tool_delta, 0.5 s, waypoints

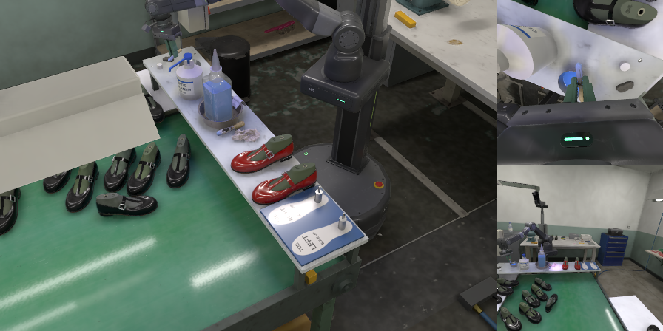R -308 1139 1844, 18 97 -13, -77 22 59, 9. Base. Camera 1243, -1 69 72, 100 1 0

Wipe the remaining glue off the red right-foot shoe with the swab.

R465468492514470604491 B500500500
